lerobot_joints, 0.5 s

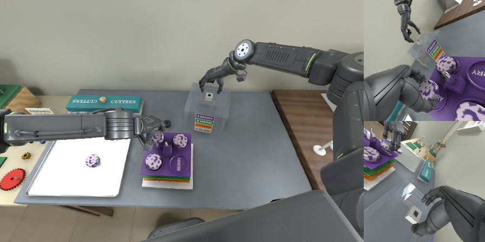R joints 90 52 -107 75 126 -48 -55, 589 -260 189, 0 0 -100, 46 89 0, 53, tips 13 7 105, 20 72 106, 6 72 105, -8 34 55, -18 33 50. L joints 87 33 -109 119 43 -49 60, 439 -1 159, 0 0 -100, -71 71 0, 43, tips 13 -11 105, 20 -67 105, 5 -67 105, -8 -34 51, -18 -34 46. Torso joints 833. Base. Camera 127 -19 654, 58 -14 -80, -24 -97 0
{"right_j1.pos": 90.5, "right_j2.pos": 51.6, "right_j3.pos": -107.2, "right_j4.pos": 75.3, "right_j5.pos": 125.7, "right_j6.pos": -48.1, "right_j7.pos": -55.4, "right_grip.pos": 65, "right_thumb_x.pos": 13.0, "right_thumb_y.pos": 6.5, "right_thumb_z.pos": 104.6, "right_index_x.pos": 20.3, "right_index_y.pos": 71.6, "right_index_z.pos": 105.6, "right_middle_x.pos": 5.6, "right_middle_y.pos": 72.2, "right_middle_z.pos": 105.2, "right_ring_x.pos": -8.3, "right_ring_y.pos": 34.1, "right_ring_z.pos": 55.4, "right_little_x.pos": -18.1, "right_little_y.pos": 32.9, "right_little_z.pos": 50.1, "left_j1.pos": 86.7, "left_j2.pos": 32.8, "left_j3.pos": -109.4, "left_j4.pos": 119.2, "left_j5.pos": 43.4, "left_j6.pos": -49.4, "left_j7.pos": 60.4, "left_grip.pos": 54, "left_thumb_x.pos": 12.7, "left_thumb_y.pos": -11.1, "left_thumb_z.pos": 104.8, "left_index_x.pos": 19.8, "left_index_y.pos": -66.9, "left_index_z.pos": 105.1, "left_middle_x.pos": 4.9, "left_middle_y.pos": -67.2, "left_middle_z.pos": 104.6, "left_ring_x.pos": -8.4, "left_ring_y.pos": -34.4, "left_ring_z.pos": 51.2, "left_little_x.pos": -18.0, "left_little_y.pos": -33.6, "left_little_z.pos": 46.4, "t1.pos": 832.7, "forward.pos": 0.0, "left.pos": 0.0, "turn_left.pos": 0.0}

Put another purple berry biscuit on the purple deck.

{"right_j1.pos": 90.5, "right_j2.pos": 51.6, "right_j3.pos": -107.2, "right_j4.pos": 75.3, "right_j5.pos": 125.7, "right_j6.pos": -48.1, "right_j7.pos": -55.4, "right_grip.pos": 66, "right_thumb_x.pos": 13.2, "right_thumb_y.pos": 6.3, "right_thumb_z.pos": 104.4, "right_index_x.pos": 20.3, "right_index_y.pos": 71.8, "right_index_z.pos": 105.6, "right_middle_x.pos": 5.5, "right_middle_y.pos": 71.8, "right_middle_z.pos": 105.3, "right_ring_x.pos": -8.3, "right_ring_y.pos": 34.2, "right_ring_z.pos": 55.3, "right_little_x.pos": -17.9, "right_little_y.pos": 32.9, "right_little_z.pos": 50.3, "left_j1.pos": 84.4, "left_j2.pos": 32.4, "left_j3.pos": -109.9, "left_j4.pos": 117.7, "left_j5.pos": 40.9, "left_j6.pos": -48.7, "left_j7.pos": 60.7, "left_grip.pos": 35, "left_thumb_x.pos": 12.7, "left_thumb_y.pos": -15.5, "left_thumb_z.pos": 104.2, "left_index_x.pos": 19.6, "left_index_y.pos": -65.2, "left_index_z.pos": 105.3, "left_middle_x.pos": 4.9, "left_middle_y.pos": -66.0, "left_middle_z.pos": 104.6, "left_ring_x.pos": -8.5, "left_ring_y.pos": -34.5, "left_ring_z.pos": 51.0, "left_little_x.pos": -17.7, "left_little_y.pos": -33.3, "left_little_z.pos": 46.9, "t1.pos": 832.7, "forward.pos": 0.0, "left.pos": 0.0, "turn_left.pos": 0.0}
